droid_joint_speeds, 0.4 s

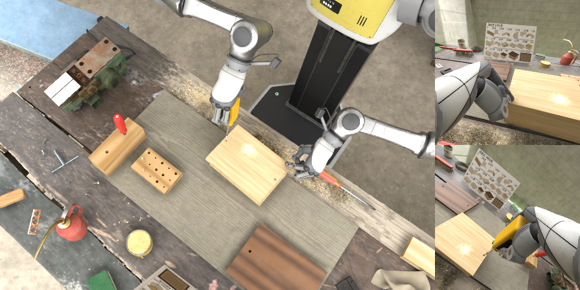R joints 64 50 -63 135 43 -93 86, 565 -89 1108, 1 3 -100, 100 10 1, 36, tips 14 25 133, 25 76 135, 7 77 135, -11 47 60. L joints 22 49 -68 128 -17 -68 128, 520 122 929, 34 -53 -78, -89 -44 -9, 0, tips 22 -47 87, 20 -42 131, 6 -47 81, -11 -43 72. Torso joints 814. Base. Camera 999 183 2055, -33 -23 -92, -61 79 2

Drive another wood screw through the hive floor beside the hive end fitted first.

[-0.01, 0.00, -0.01, 0.00, -0.01, 0.00, 0.00, 0.80, -0.003, 0.000, -0.002, 0.000, 0.000, 0.000, 0.000, 0.000, 0.000, 0.000, 0.000, 0.000, 0.00, 0.00, 0.00, 0.00, 0.00, 0.00, 0.00, 1.00, 0.000, 0.000, 0.000, 0.000, -0.009, 0.002, 0.000, 0.000, 0.000, 0.000, 0.000, 0.000, 0.000, 0.000, 0.000, 0.000]
